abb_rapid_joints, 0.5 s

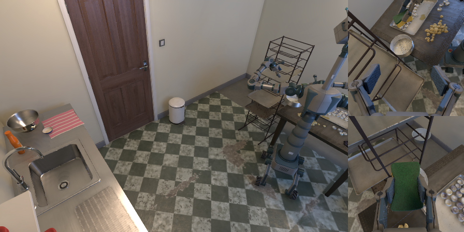R joints 92 27 -98 124 -146 68 81, 486 47 1028, 68 40 -61, 50 -86 0, 45. L joints -4 80 32 116 124 -80 119, 384 346 1160, 30 -69 -66, -95 -13 -30, 96. Torso joints 376. Base. Camera -1864 485 2256, 67 34 -66, 45 -89 0
T_ROB_R: MoveAbsJ [92.0,26.9,-97.6,124.2,-145.7,68.0,81.0], vmax, fine, tool0;
T_ROB_R: g_MoveTo 45.0;
T_ROB_L: MoveAbsJ [-4.0,79.7,32.5,116.0,124.0,-80.3,118.6], vmax, fine, tool0;
T_ROB_L: g_MoveTo 96.0;
Set_torso [375.6];
Set_base [0.0,0.0,0.0];

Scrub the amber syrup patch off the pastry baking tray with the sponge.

T_ROB_R: MoveAbsJ [98.7,52.5,-107.6,128.0,-129.5,36.3,47.4], vmax, fine, tool0;
T_ROB_R: g_MoveTo 42.6;
T_ROB_L: MoveAbsJ [-4.2,79.2,32.5,115.9,123.7,-80.6,118.4], vmax, fine, tool0;
Set_torso [377.6];
Set_base [0.0,-0.1,0.0];
